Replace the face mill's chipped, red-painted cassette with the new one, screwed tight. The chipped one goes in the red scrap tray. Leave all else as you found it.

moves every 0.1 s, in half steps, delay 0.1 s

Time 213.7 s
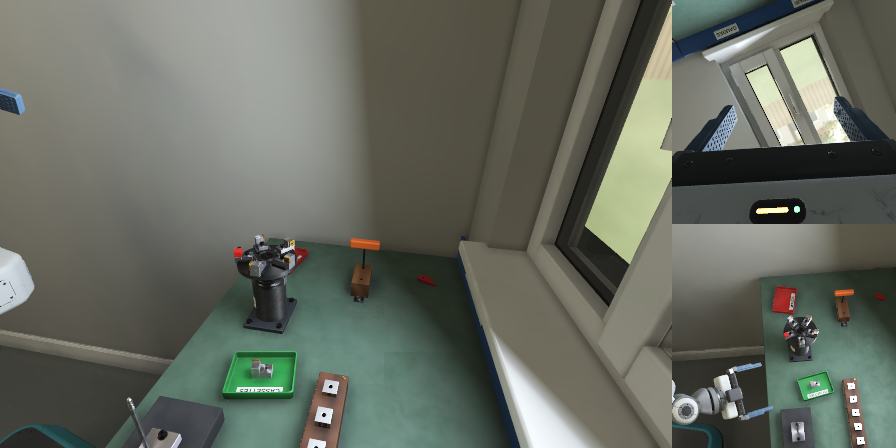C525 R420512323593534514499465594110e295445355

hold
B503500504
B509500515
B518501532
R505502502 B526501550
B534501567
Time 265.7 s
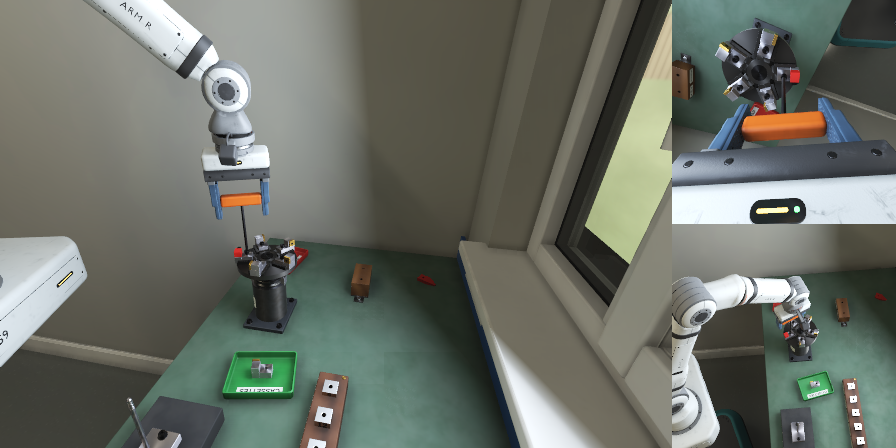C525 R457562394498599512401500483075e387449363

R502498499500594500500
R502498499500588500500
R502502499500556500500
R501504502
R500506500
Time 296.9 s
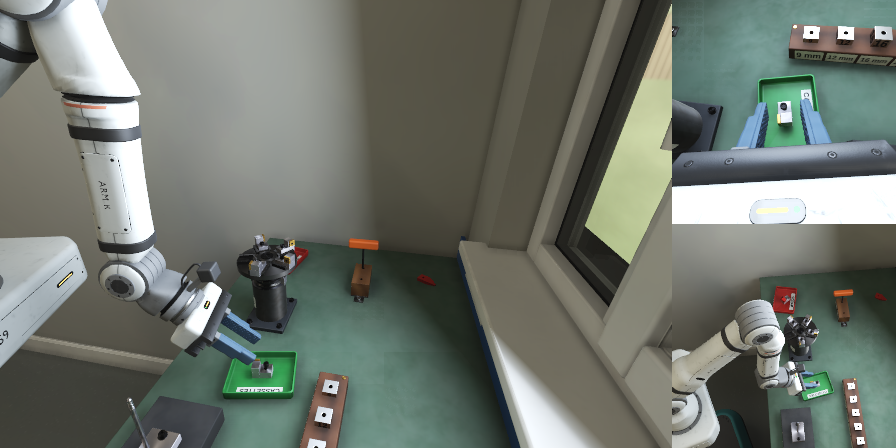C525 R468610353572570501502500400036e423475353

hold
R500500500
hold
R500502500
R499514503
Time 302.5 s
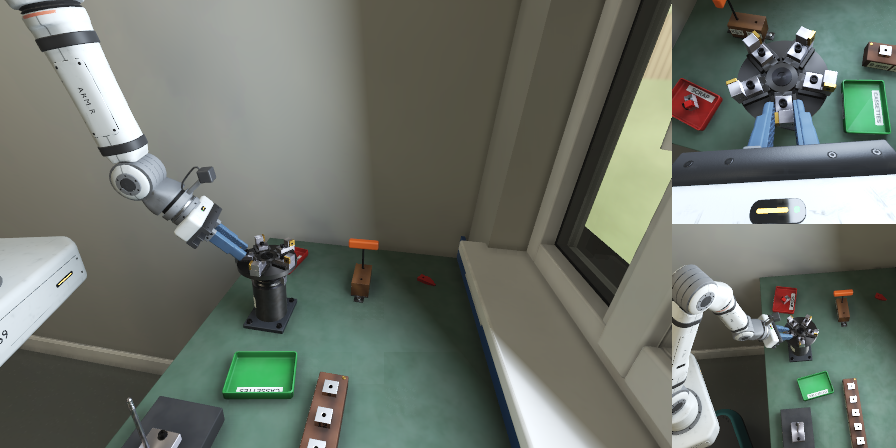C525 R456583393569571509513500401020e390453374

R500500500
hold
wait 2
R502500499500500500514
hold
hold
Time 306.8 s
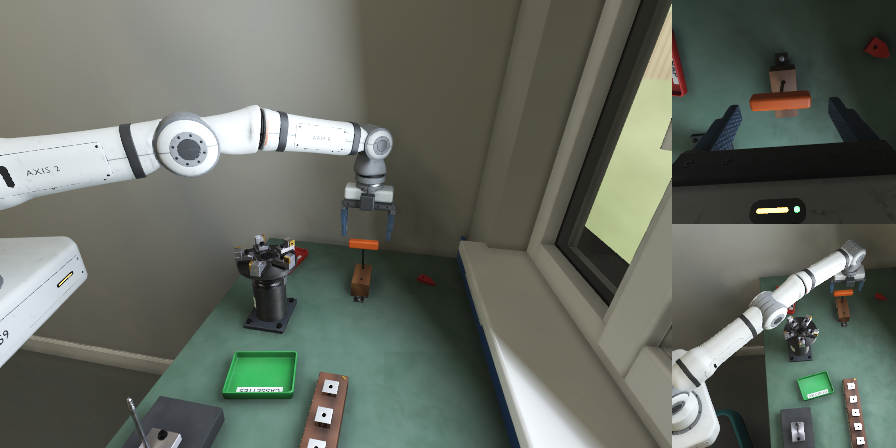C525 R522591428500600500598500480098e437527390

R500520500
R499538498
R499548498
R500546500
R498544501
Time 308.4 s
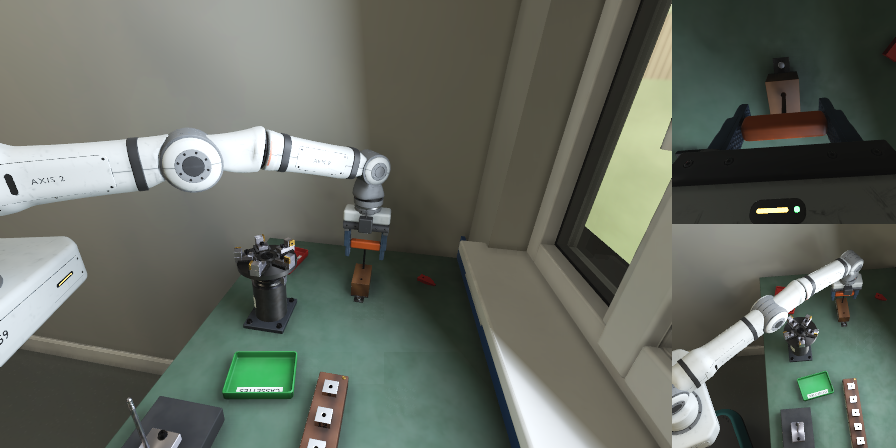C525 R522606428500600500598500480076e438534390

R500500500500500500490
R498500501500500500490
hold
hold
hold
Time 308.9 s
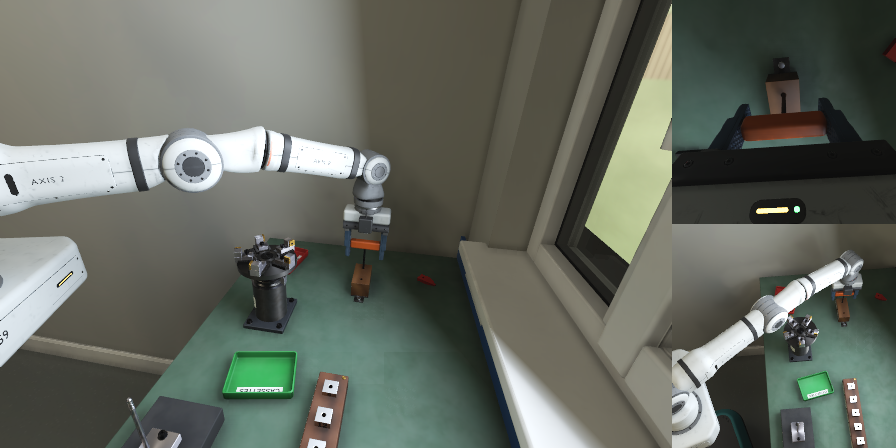C525 R522606428500600500598500480075e438534390

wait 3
R499478498
R499456498
R500436500
R497430499
R491418496500492500500
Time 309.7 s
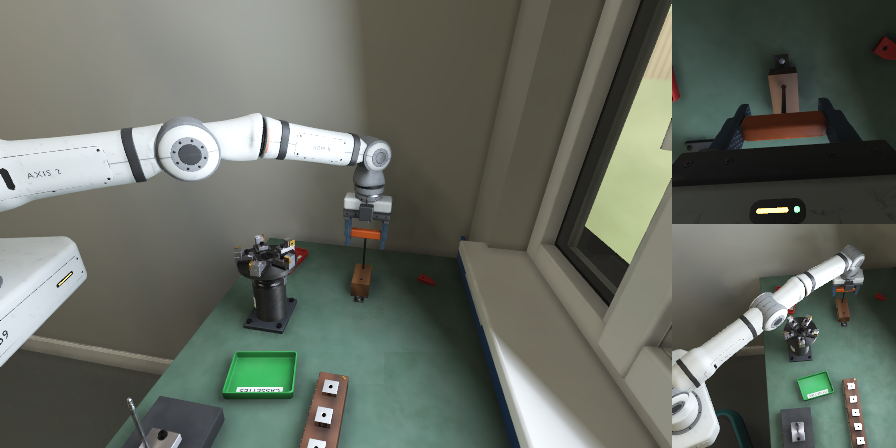C525 R522594428500600500598500480075e437527390

R481410490500480500500
R467410482500460500500
R453420474500444500500
R443432468500436500500
R437440466500432500500
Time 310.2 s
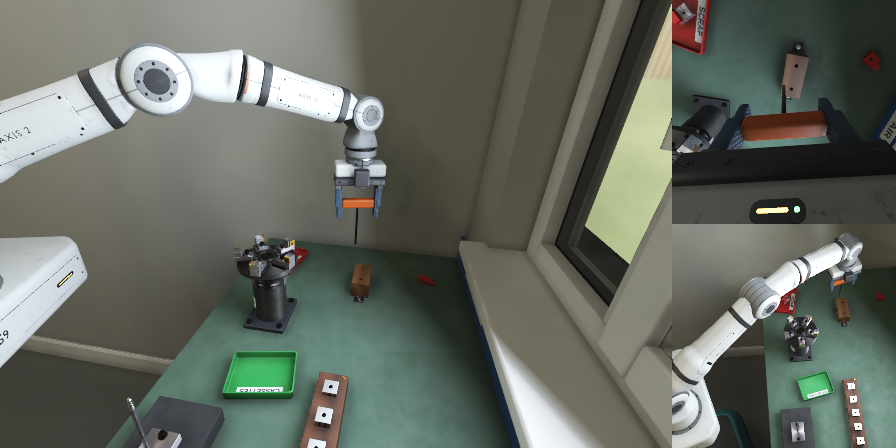C525 R514574424500600500599500513075e431502387

R436450467501430502500
R435458466501430502500
R431462463500430500500
R430466461498430501500
R427470461498430501500
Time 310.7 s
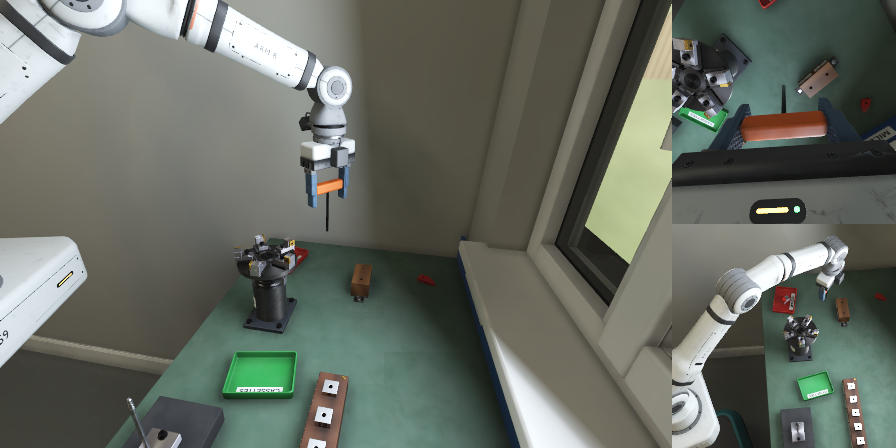C525 R496562414500600500571499570075e417475380

R427474461500430500500
R427476461500430500500
R426480459500430500500
R424486458500430500500
R420492456500434500500
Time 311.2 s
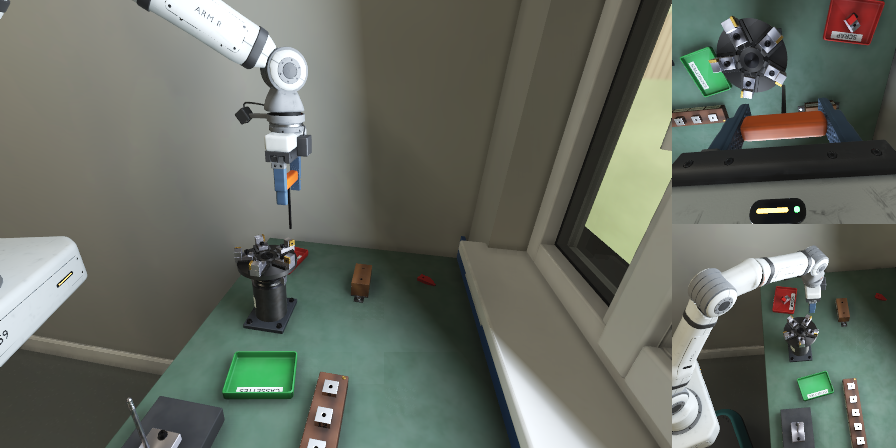C525 R477556404500600500514500599075e401459372

R417502455498448501500
R421512457499464503500
R441522469501482502500
R467526482500494500500
R487520493
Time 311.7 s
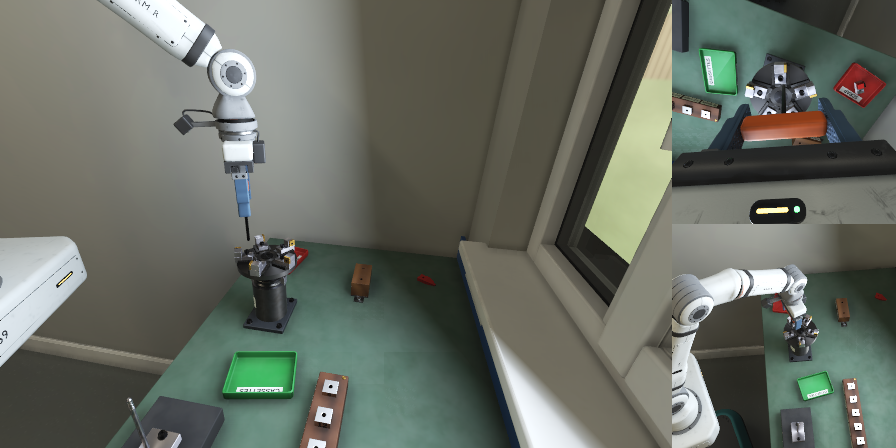C525 R458559394500600501479499598075e386449365

hold
R500500500
hold
hold
R502498499
R504498495
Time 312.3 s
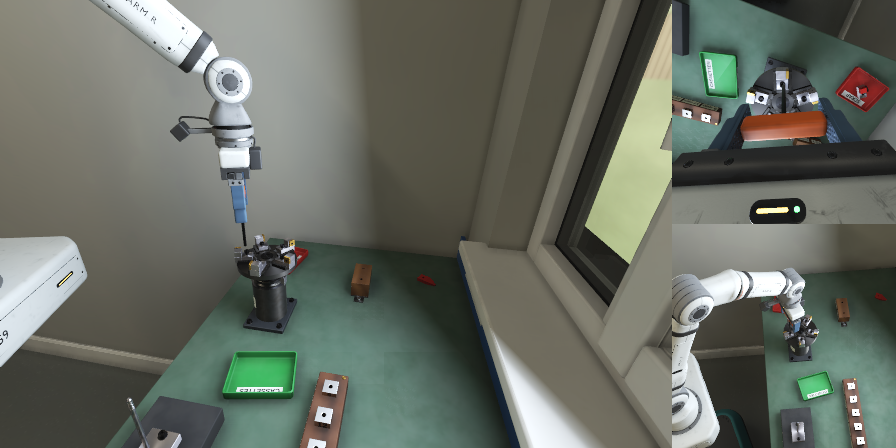C525 R457561393500600500478500598075e386449365

R503504496
R502510499
R501510502
R500508500
R499508498
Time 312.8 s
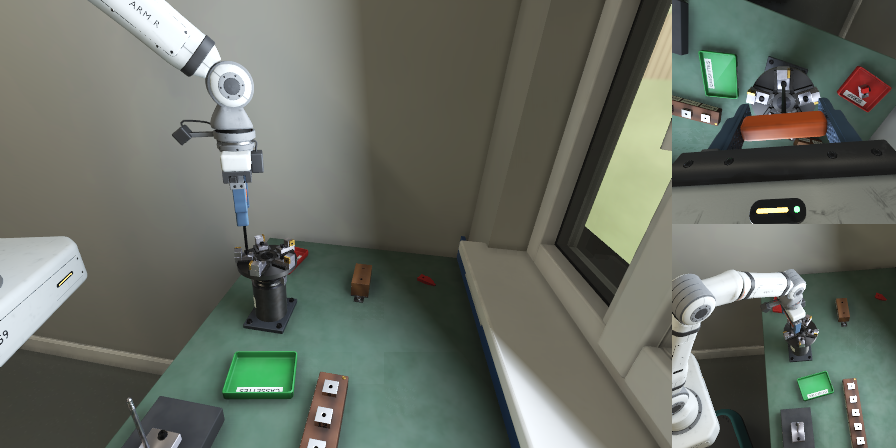C525 R457562393500600500479500598075e387450365

R499508498500502500500
R498506501500510500500
R499504498501524497500
R499504498501556497500
R499500498500588500500
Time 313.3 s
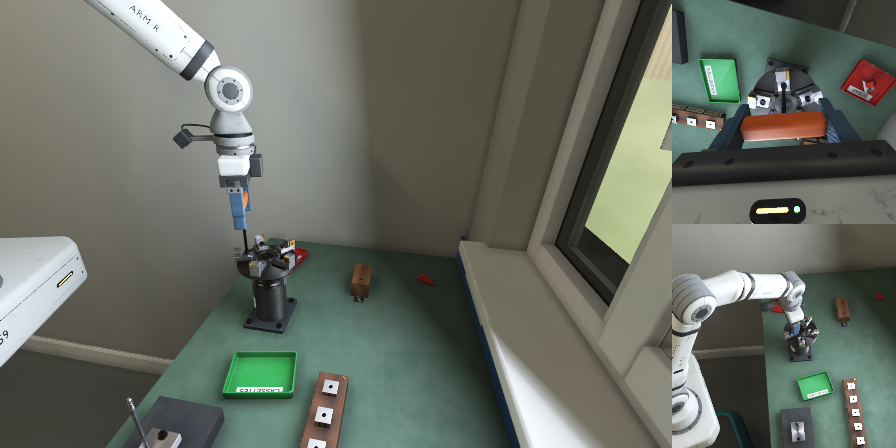C525 R457564393501600501492500600075e387450365

R500500500501602502500
R500500500501606502500
R500500500500606500500
R500500500500606500500
R500500500500606500500
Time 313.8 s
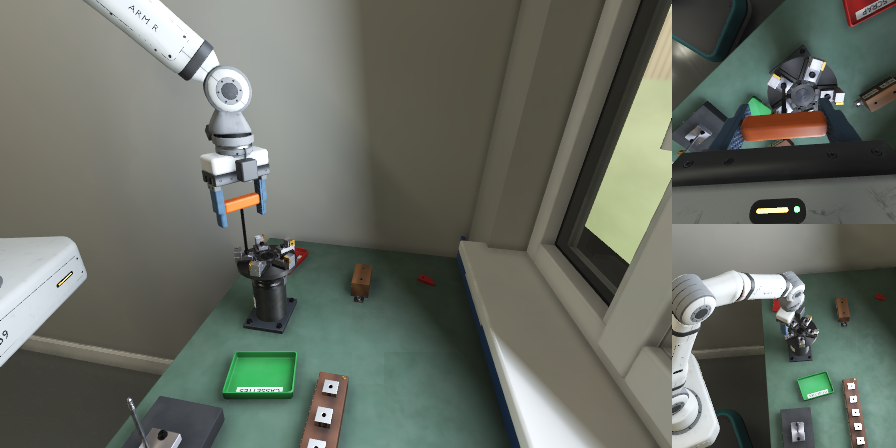C525 R457564393501600500576499565075e387450365

R500500500503606501500
R500500500502604499500
R500500500502604499500
R500500500500606500500
R501500502503606501500
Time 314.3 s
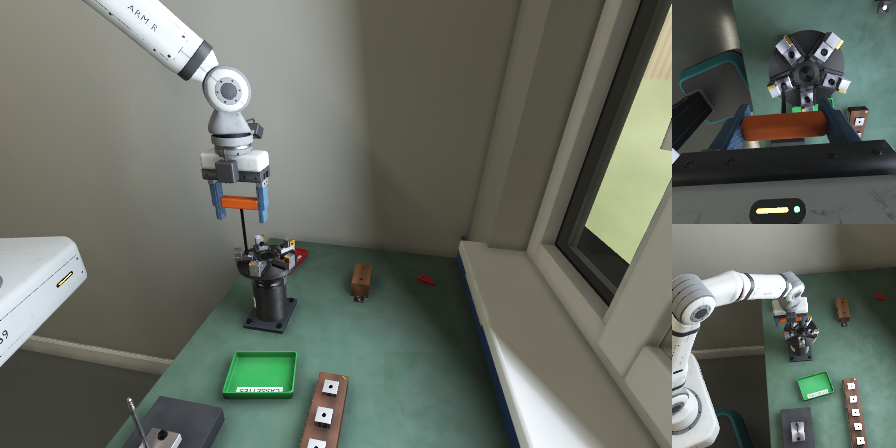C525 R457564393501600500596499474075e387450365

R501500502502606499500
R501500502502606499500
R501500502502604499500
R503500501502604499500
R503500501502606499500
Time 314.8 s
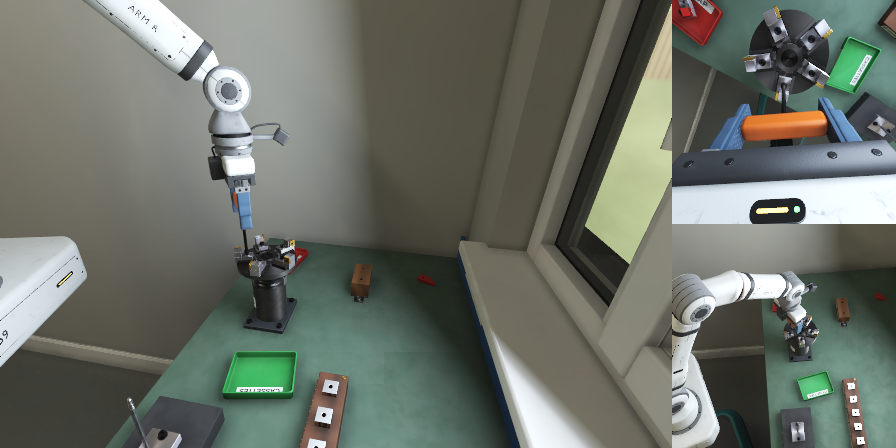C525 R457564393501600500533500405075e387450365

R503500501502606499500
R502500499502606499500
R502500499500606500500
R502500499500606500500
R500500500499604498500
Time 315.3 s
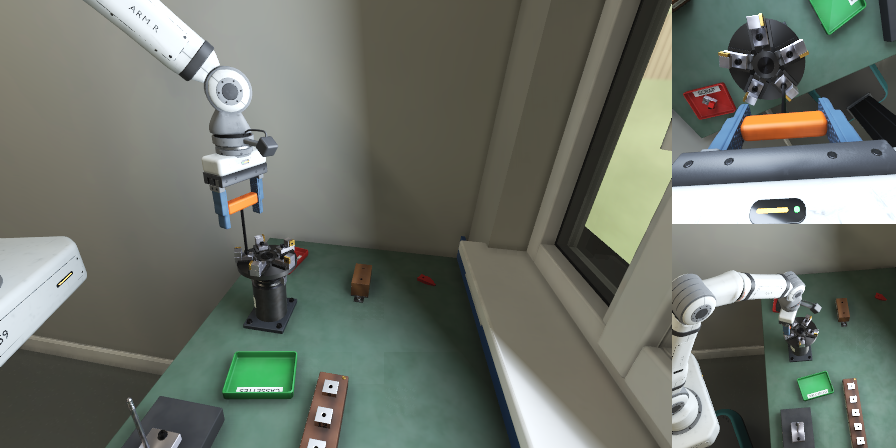C525 R457564393500600500440500420075e387450365

R500500500499604498500
R502500499500606500500
R502500499500606500500
R502500499500606500500
R502500499500606500500
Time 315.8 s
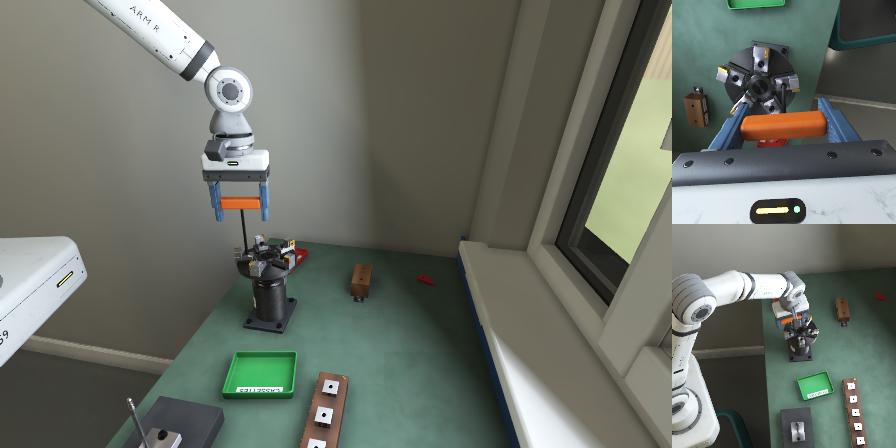C525 R457564393500600500401500515075e388450365

R502500499500606500500
R500500500500604500500
R500500500499596498500
R500494500499554498500
R500488500500502500500
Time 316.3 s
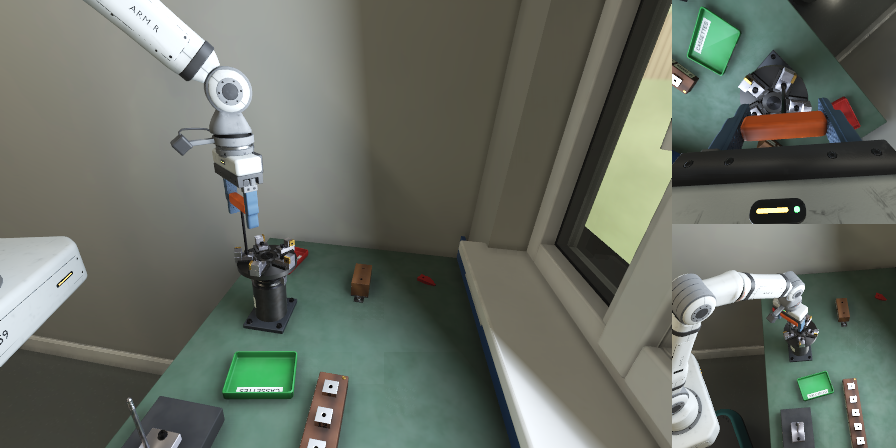C525 R457564393501600500443500582075e387450365

R500488500500448500500
R500494500499412498500
R500500500499394498500
R498500501500392500500
R497500499500392500500
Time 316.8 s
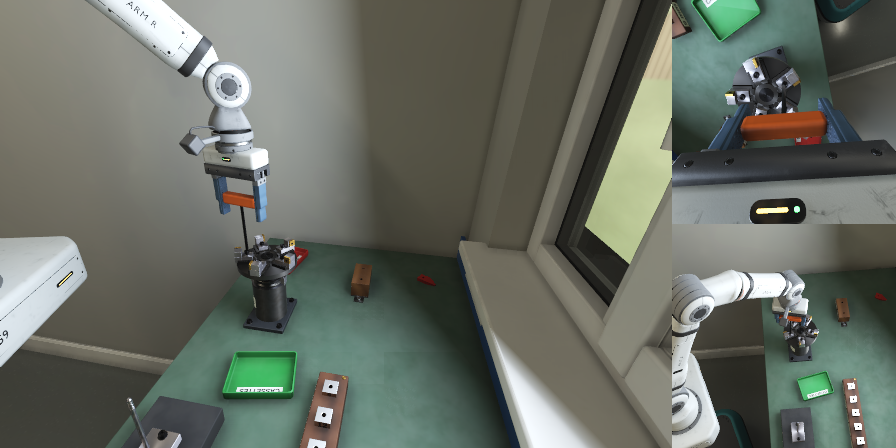C525 R457563393501600500405501531075e386449365

R499498498500390500500
R500498500498390501500
R500500500497392499500
R500500500499390498500
R499500498500390500500
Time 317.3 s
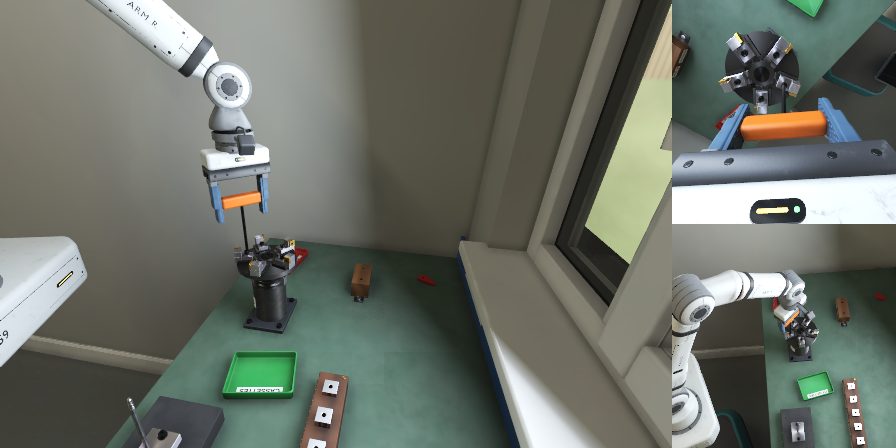C525 R457563393501600500430501429075e386449365

R499498498500392500500
R500500500500392500500
R500500500499390498500
R499500498499390498500
R500498500497390499500
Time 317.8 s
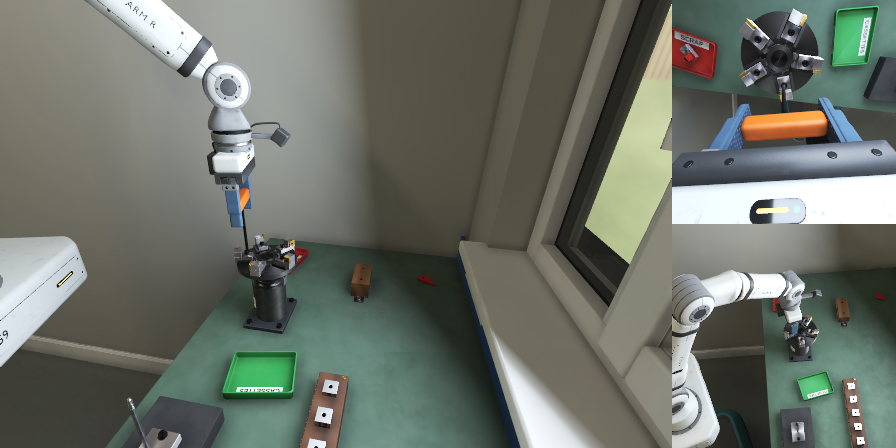C525 R457563393501600500513500401075e386449365

R500498500497390499500
R500500500500390500500
R500500500500390500500
R502500499499392498500
R500500500499392498500
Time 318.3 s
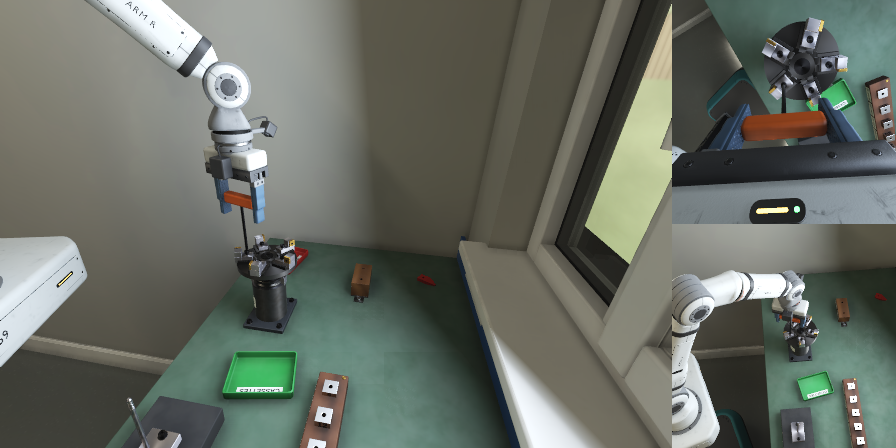C525 R457563393501600500591499459075e386449365

R500498500500390500500
R500498500500390500500
R500500500499390498500
R500500500499390498500
R500498500499390498500
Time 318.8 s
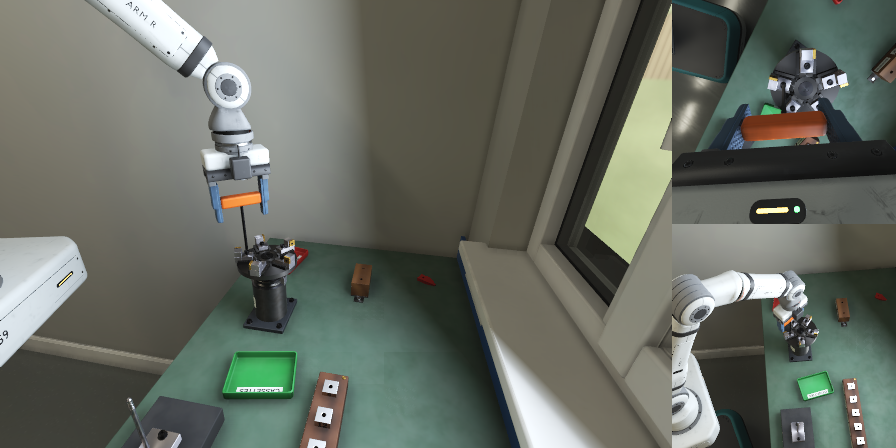C525 R457563393501600501577499563075e386449365

R500498500499398498500
R500500500499436498500
R500500500500476500500
hold
hold
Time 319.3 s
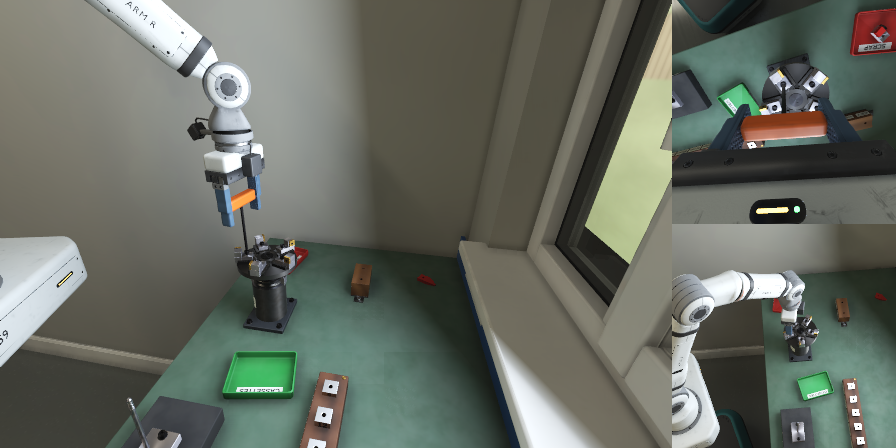C525 R457563393501600501538499592075e386449365

R499506498
R499510498
R500508500498508501500
R501504502498524501500
R500502500498558501500
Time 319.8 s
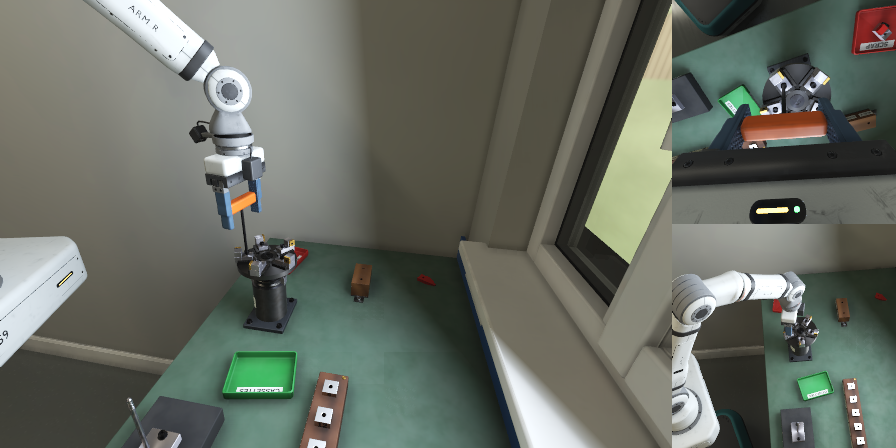C525 R457564393501600500542500591075e387450365

R500500500500590500500
R500500500502606499500
R500500500500608500500
R500500500500608500500
R500500500500610500500
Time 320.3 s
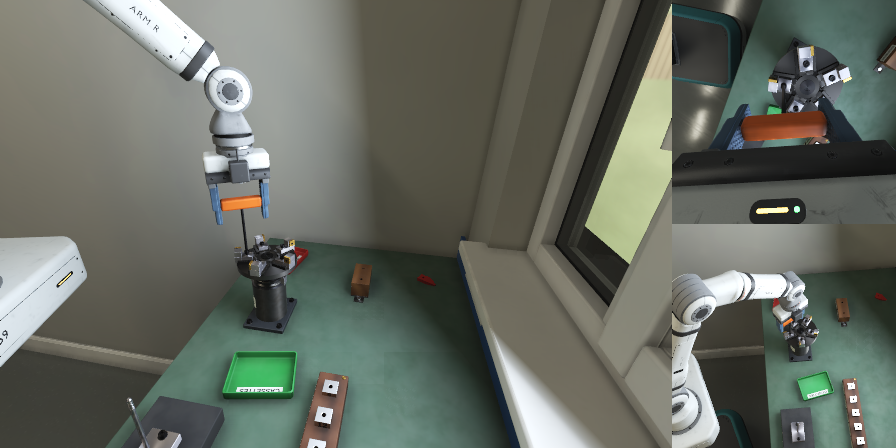C525 R457564393500600500596500527075e388450365

R500500500502610499500
R500500500502610499500
R500500500502610499500
R500500500500608500500
R501500502500608500500
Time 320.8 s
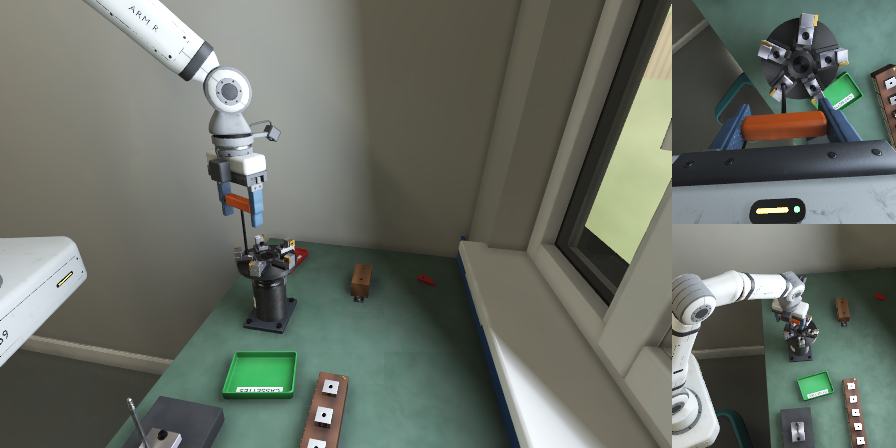C525 R457564393501600500567499426075e387450365

R501500502500610500500
R500500500501610497500
R500500500501610497500
R502500499500608500500
R503500501500608500500
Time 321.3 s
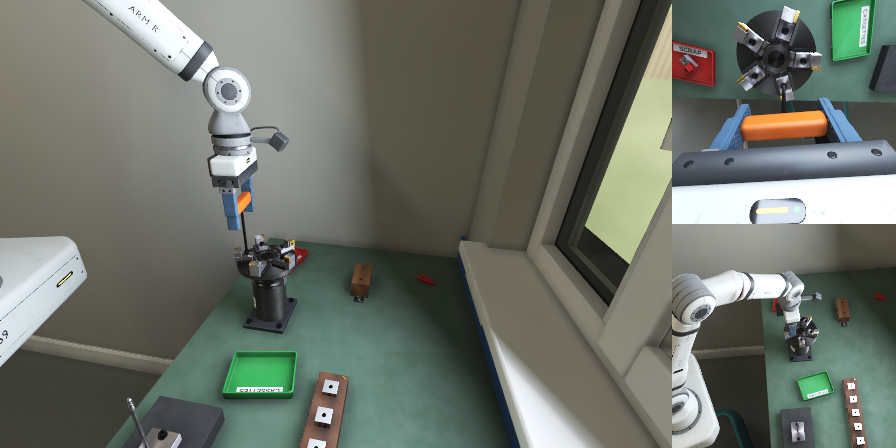C525 R457564393501600500483500402075e387450365

R502500499500610500500
R500500500499610498500
R502500499499610498500
R502500499499608498500
R502500499500608500500
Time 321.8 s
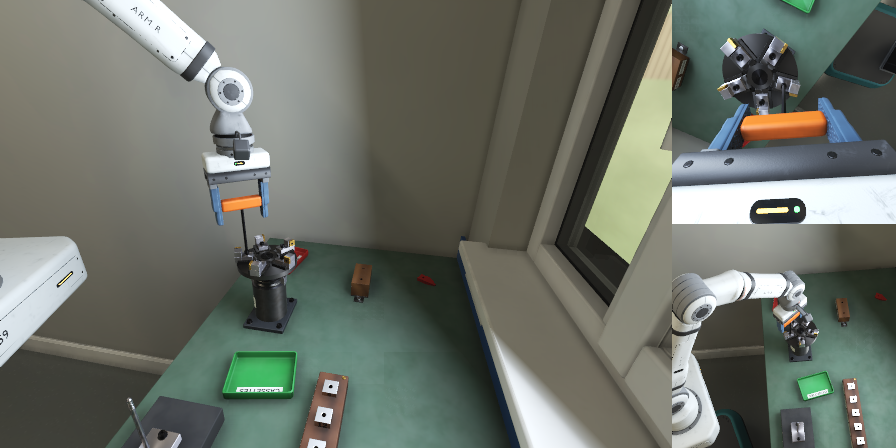C525 R457564393500600500407500462075e388450365

R502500499500610500500
R502500499499610498500
R500500500499610498500
R502500499499608498500
R502500499500600500500
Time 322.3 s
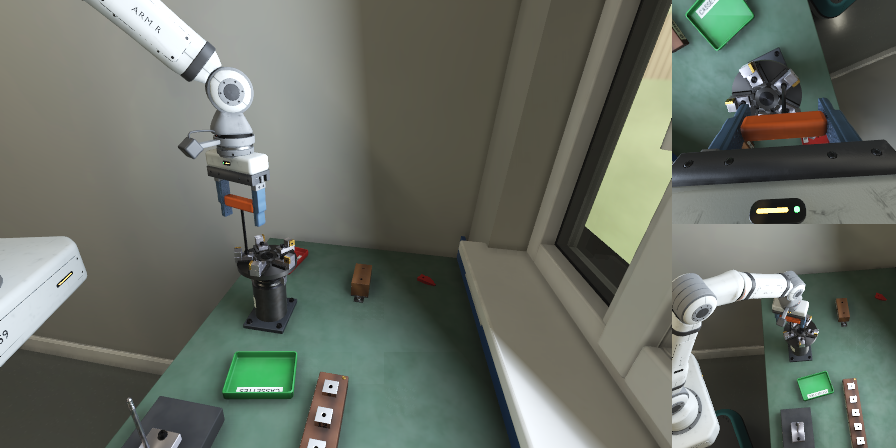C525 R457564393500600500419500558075e388450365

R502494499500558500500
R500488500499504498500
R500488500499448498500
R498494501500410500500
R498500501500394500500
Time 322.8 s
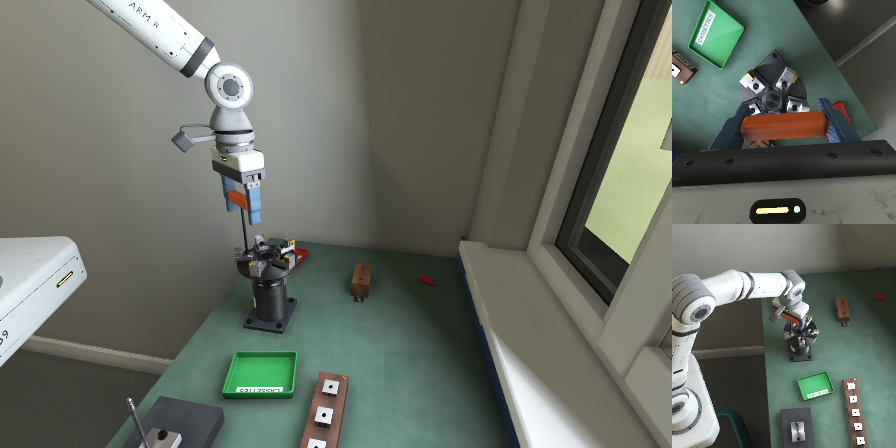C525 R457563393500600499425501566075e387450365

R500500500500392500500
R497498499500390500500
R499498498500390500500
R500500500500390500500
R500500500500392500500
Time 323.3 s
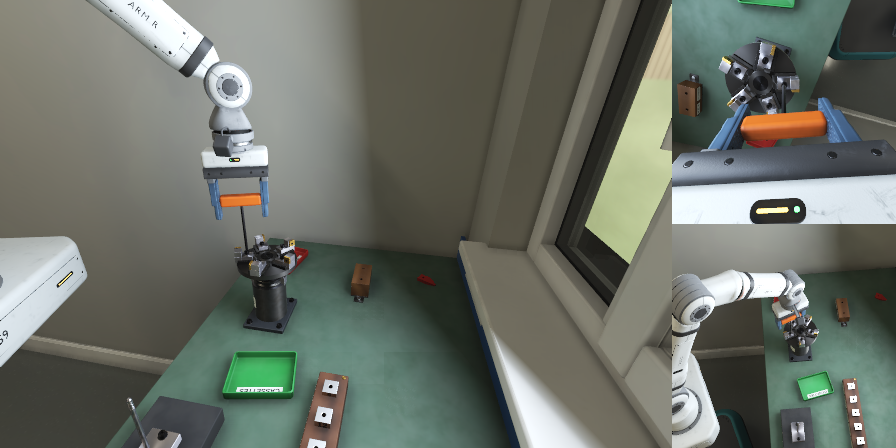C525 R457563393501600500404501472075e387449365

R498500501500392500500
R497500499500390500500
R499500498500390500500
R501498497500390500500
R500498500499390498500
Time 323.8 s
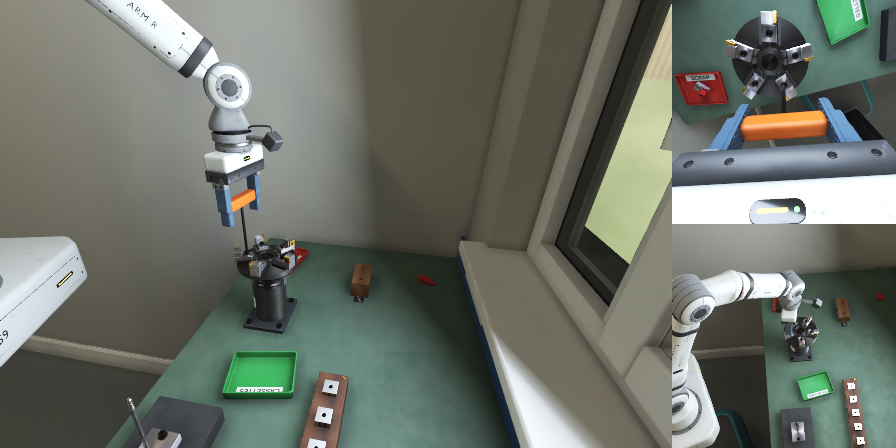C525 R457563393501600500473500404075e387449365

R500500500499390498500
R500500500498392501500
R502500499498392501500
R500500500500390500500
R499498498500390500500
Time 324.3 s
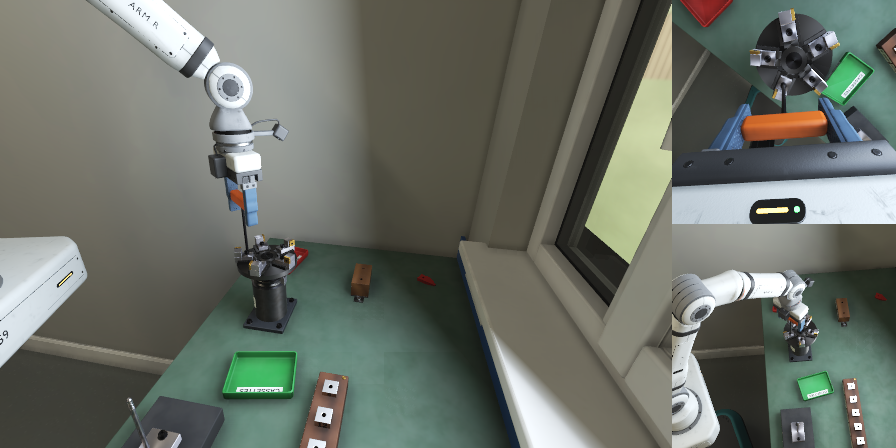C525 R457563393500600500574500433075e387450365

R499498498500390500500
R500500500500390500500
R500500500499390498500
R500498500499392498500
R500498500500392500500
